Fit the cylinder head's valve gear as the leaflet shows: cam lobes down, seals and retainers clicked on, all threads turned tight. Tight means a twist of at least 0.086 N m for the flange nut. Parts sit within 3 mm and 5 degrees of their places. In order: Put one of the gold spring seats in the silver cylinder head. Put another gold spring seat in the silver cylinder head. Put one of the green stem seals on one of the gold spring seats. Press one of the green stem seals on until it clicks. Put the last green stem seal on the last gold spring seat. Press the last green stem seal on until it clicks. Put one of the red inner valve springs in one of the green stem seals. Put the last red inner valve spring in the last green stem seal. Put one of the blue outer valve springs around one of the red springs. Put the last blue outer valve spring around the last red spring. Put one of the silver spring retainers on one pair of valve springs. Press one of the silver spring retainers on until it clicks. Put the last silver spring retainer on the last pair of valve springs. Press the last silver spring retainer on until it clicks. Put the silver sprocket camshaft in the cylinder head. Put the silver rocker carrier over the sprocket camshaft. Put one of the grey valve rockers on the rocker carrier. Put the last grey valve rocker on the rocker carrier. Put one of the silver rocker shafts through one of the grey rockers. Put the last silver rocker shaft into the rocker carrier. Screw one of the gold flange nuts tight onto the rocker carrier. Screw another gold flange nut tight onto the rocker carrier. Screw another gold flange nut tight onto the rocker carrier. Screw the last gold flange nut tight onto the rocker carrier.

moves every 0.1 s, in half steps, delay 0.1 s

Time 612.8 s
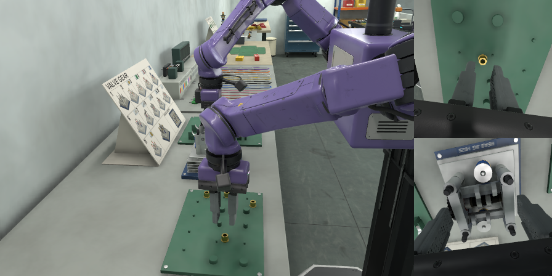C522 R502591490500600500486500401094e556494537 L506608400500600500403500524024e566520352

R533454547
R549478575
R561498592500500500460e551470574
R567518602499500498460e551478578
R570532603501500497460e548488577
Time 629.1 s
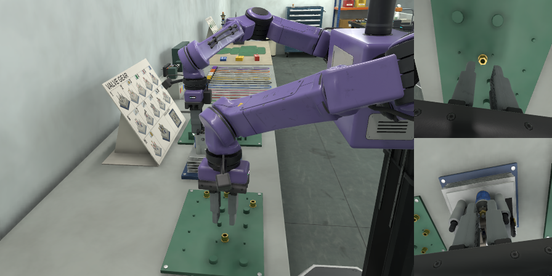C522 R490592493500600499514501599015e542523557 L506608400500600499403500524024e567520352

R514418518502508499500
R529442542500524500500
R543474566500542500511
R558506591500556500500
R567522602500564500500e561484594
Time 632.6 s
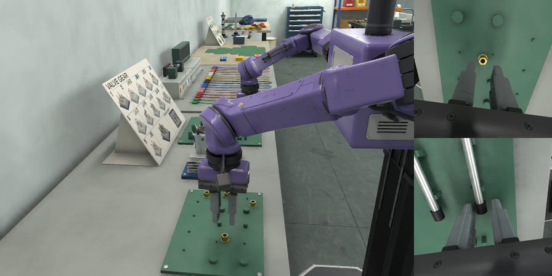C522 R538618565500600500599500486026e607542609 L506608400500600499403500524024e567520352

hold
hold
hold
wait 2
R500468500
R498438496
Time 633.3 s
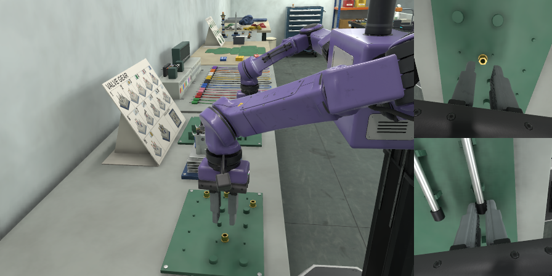C522 R538618565500600500599500486014e606542609 L506608400500600499403500524024e567520352

R493410479
R487404458
R476416428e430402484
R469434400
R463450383
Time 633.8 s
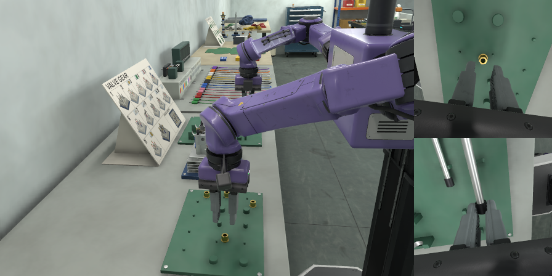C522 R536600557500600501599500486014e603534609 L506608400500600499403500524024e567520352

R462456375
R462460375
R461460373e404426417
R460460374e411442412
R461460373e417450407
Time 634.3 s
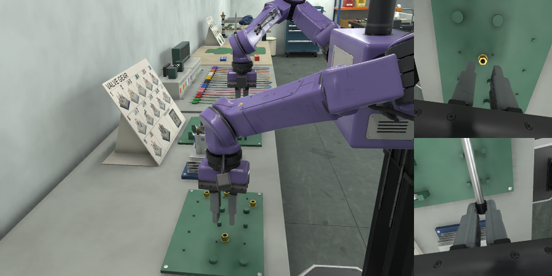C522 R527590530500600501599500486014e579510594 L506608400500600499403500524024e566520352

R461464373e424458402
R461468371e429468398
R460478369e431480393
R460488369e435490388
R458496370e439500387
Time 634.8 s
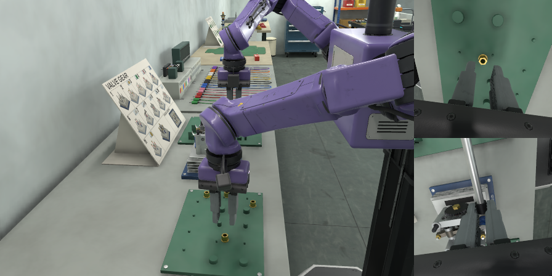C522 R518583502501600501599500486014e562501572 L506608400500600499403500524024e566520352

R458498370e445508384
R457500368e452516381
R459500367e460522380
R457500368e466532378
R459502372e473538379
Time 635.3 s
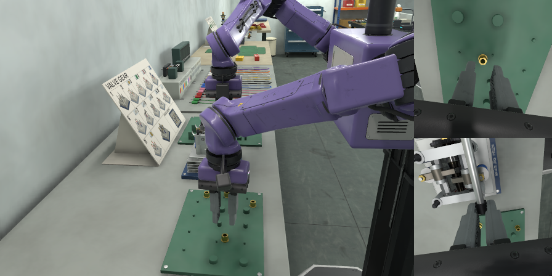C522 R509583474501600501599499486014e550503546 L506608400500600499403500524024e567520352

R462510386e479544389
R470518404
R478536438
R486552467
R493564490
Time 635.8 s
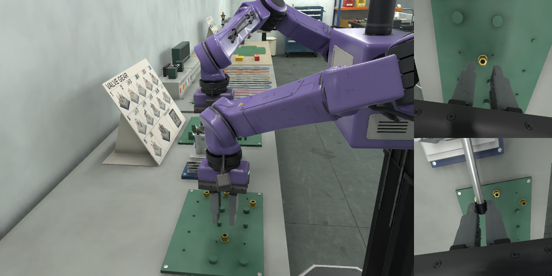C522 R503587452501600501599499486014e545512523 L506608400500600499403500524024e566520352

R497562499
R498542501
hold
hold
hold
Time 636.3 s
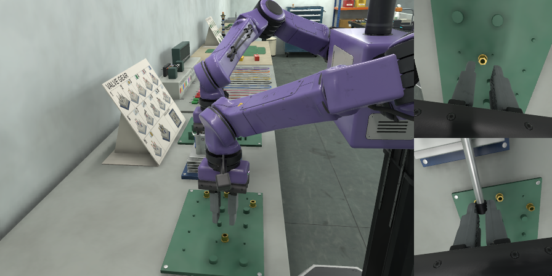C522 R502597451500600500599500486014e544517520 L506608400500600499403500524024e567520352

R500500504
R501500508
R503500512500502500500
R504498514
R501498513
R500500511
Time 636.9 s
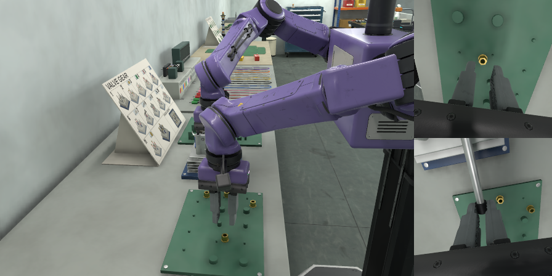C522 R503597453500600500599500485014e544516522 L506608400500600499403500524024e567520352

R501500508
hold
hold
hold
R502500510500500500505
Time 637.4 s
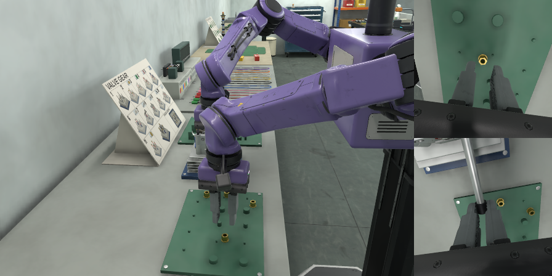C522 R503597455500600500599500485014e544515523 L506608400500600499403500524024e567520352

R503500518e498498520
R504498531
R506498534
R506498541
R506500541
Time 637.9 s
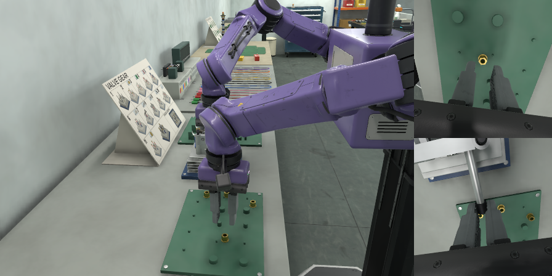C522 R504597460500600500599500485014e544514527 L506608400500600499403500524024e567520352

R506500541
R506500541
R505498542
R506500539
R505500533e502496530
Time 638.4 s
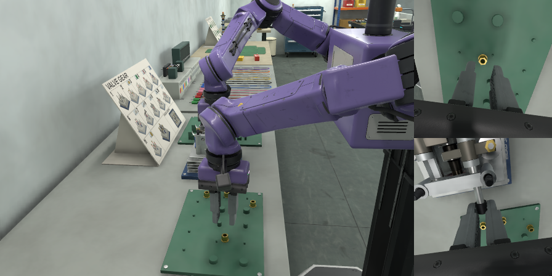C522 R505597469500600500599500485014e544511535 L506608400500600500403500524024e567520352

R505500526
R504498520
R502500514
R501498508
hold
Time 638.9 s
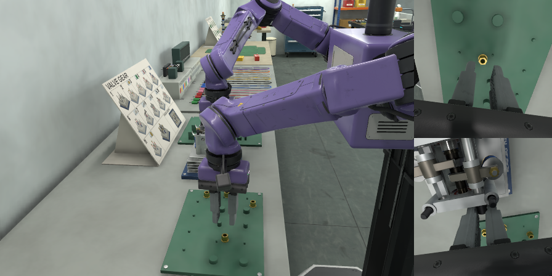C522 R506597474500600500599500485014e545510541 L506608400500600499403500524024e567520352

hold
hold
R501500502500500500510
hold
hold
hold
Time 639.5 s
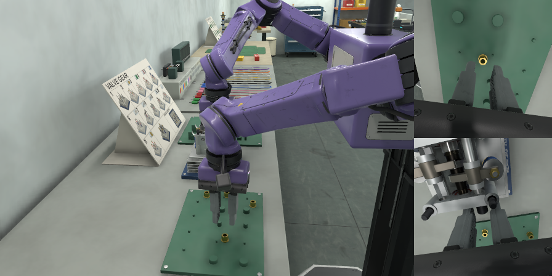C522 R506597474500600500599500485024e545510541 L506608400500600499403500524024e567520352

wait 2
R499470498
R499442498
R502416504
R504416516e522466521
R510436544e523472544
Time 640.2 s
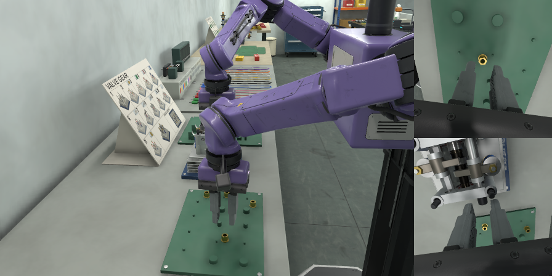C522 R506589474500600500599500485024e547506541 L506608400500600499403500524024e567520352

R514464574500500500503e524480568
R518490603e531486589
R520504620e536494600
R523512627e542502604
R525516626e546508604
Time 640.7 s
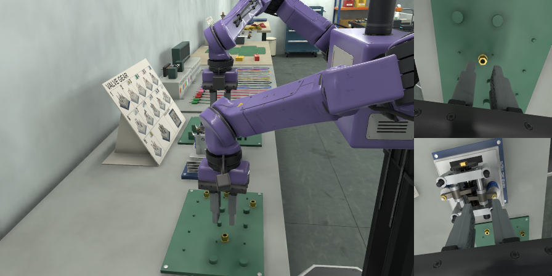C522 R508580490500600500599500485027e554501557 L506608400500600500403500524024e567520352

R525522626502498499500e549516601
R523528627e551522596
R523536625e554530592
R523540625e556538587
R524544622e561544583
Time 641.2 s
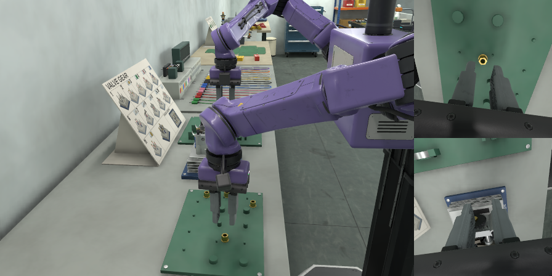C522 R514585518499600500599500486027e565505580 L506608400500600500403500524024e567520352

R524546622e566546579
R524546622e568554573
R524546622e573558569
R524546622e577564563
R523544621e577566554
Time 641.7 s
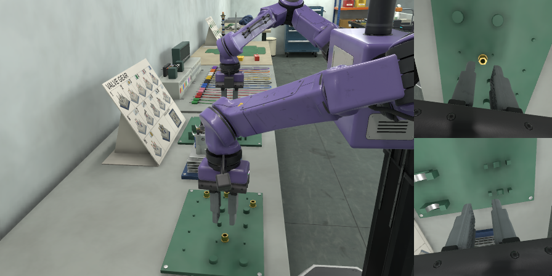C522 R519595545500600499599500486027e580516597 L506608400500600500403500524024e567520352

R520540609e571564544
R517534591
R512522558
R506512530
hold
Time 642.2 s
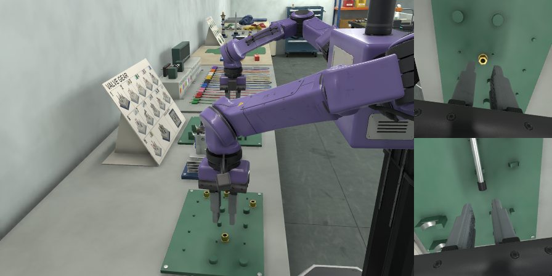C522 R523603566500600499599500486027e594529606 L506608400500600499403500524024e567520352

hold
hold
R500522500
R502544499
R502564499
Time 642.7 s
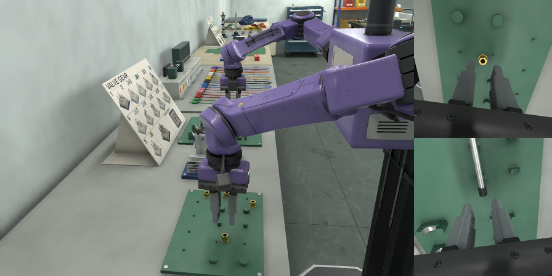C522 R523604567500600500599500486027e595529607 L506608400500600499403500524024e567520352

R502568499
R500556500
R500540500
R500522500
hold
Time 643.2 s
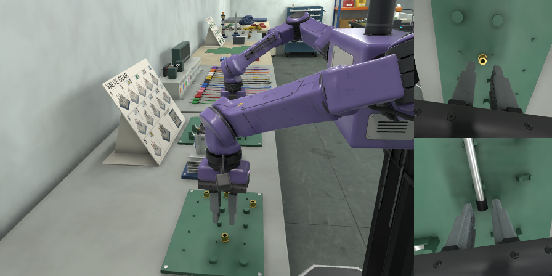C522 R523617567500600500599500486027e591530606 L506608400500600499403500524024e567520352

R502502499500500500500
hold
hold
R500500500500500500481
hold
hold
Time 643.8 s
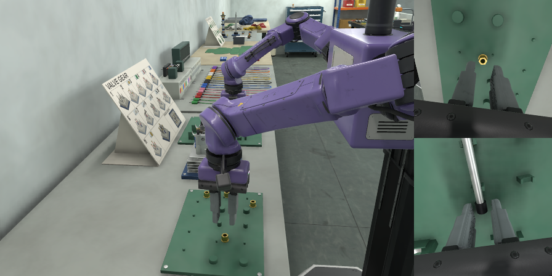C522 R524618567500600500599500486014e591531606 L506608400500600499403500524024e567520352

hold
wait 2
R500468500
R498434496
R495404483
R491396463e493464490
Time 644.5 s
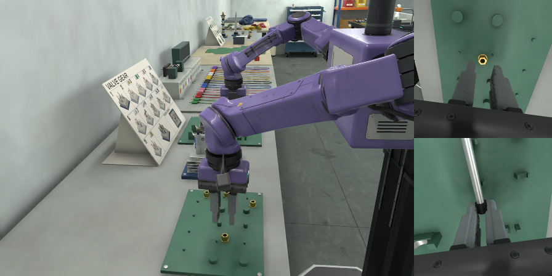C522 R523611567500600500599500486014e592530606 L506608400500600499403500524024e567520352

R481408430e463446474
R473428401e435432458
R467446381e417426442
R464454374e412432431
R463456372e415440423
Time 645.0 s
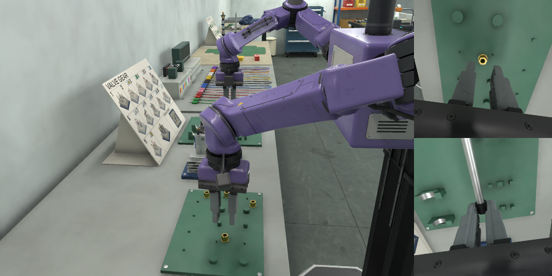C522 R518594549500600501599500486014e584518600 L506608400500600499403500524024e566520352

R464456370e421446416
R464458370e426454412
R464458370e430460406
R464462368e435468402
R464468368e437476397
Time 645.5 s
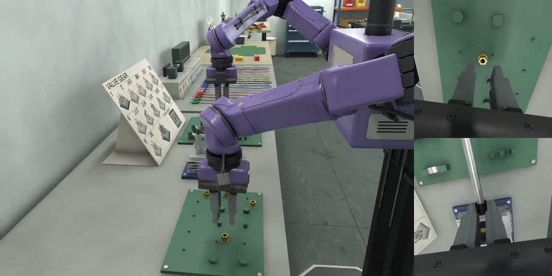C522 R510584521501600501599500486014e566506581 L506608400500600499403500524024e566520352

R461480367e440488393
R461490367e442498388
R460496365e446508384
R462498364e452516381
R462500364e457524379
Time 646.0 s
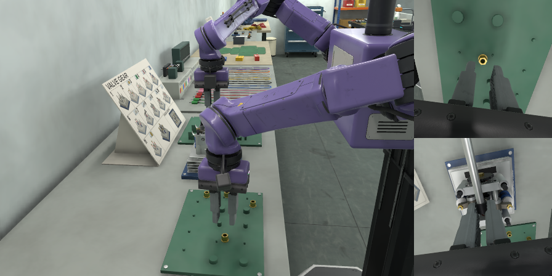C522 R502581491501600501599499486014e553503557 L506608400500600499403500524024e566520352

R462500364e465534376
R460500365e472542373
R461502371e480552371
R467514390
R476530417
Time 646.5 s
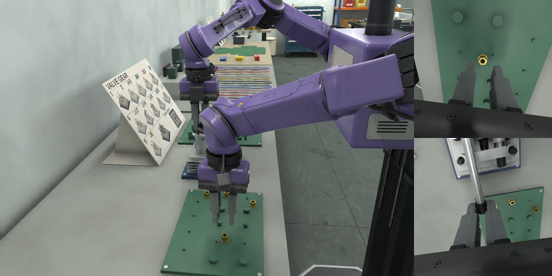C522 R493581462501600501599499486014e545511529 L506608400500600499403500524024e566520352

R486548452
R491560478
R494566496
R496564502
R499542503
